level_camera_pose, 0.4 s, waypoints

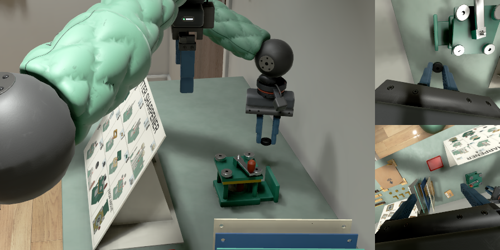R 3 402 959, 0 100 0, -7 0 100, 110. L 209 733 1336, -1 100 0, -99 -1 10, 25. Camera 845, 1 46 89, 100 -2 0
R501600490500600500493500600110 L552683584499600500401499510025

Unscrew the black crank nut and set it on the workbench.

L557703589500600500402500518014
